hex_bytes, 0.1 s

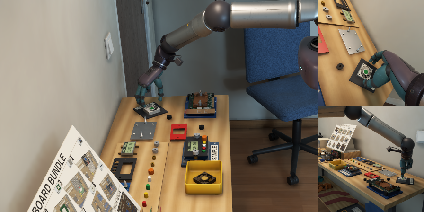R -101 885 1834, 0 100 0, -87 0 -50, 62, tips 15 8 125, 24 85 126, 7 85 125, -10 40 66, -22 39 60. Base. Camera 1756, -4 44 90, 100 8 0

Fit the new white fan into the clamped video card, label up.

7FD8098708008008006D28008428008007B18008017B1800800800800800800800800800800
